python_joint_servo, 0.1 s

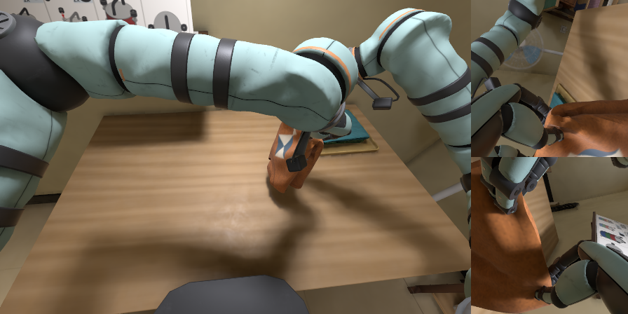R joints 59 65 -19 111 117 -89 -22, 528 -193 1048, 50 -1 -87, 1 100 0, 4, tips 11 28 105, 17 43 105, 4 45 106. L joints 117 21 -74 100 86 -68 35, 413 -193 1047, 50 0 -87, 0 100 0, 4, tips 11 -30 105, 17 -48 104, 3 -45 107. Torso joints 199. Base. Head -5 42. Camera 170 -3 1311, 61 -7 -79, -9 -100 2
right.servo_j([1.032, 1.128, -0.325, 1.937, 2.044, -1.550, -0.382])
right.gripper.move(0.004)
right.move_thumb(0.011, 0.028, 0.105)
right.move_index(0.017, 0.043, 0.105)
right.move_middle(0.004, 0.045, 0.106)
left.servo_j([2.036, 0.370, -1.296, 1.749, 1.501, -1.190, 0.606])
left.gripper.move(0.004)
left.move_thumb(0.011, -0.030, 0.105)
left.move_index(0.017, -0.048, 0.104)
left.move_middle(0.003, -0.045, 0.107)
torso.move(0.199)
base.move(0.000, 0.000, 0.000)
head.move(-0.088, 0.733)

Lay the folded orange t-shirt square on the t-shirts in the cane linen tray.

right.servo_j([1.041, 1.123, -0.333, 1.938, 2.040, -1.552, -0.374])
right.gripper.move(0.000)
right.move_thumb(0.014, 0.047, 0.098)
right.move_index(0.017, 0.031, 0.100)
right.move_middle(0.004, 0.037, 0.102)
left.servo_j([2.034, 0.380, -1.295, 1.761, 1.499, -1.190, 0.611])
left.gripper.move(0.000)
left.move_thumb(0.015, -0.048, 0.098)
left.move_index(0.017, -0.043, 0.102)
left.move_middle(0.004, -0.037, 0.103)
base.move(0.000, -0.051, 0.000)
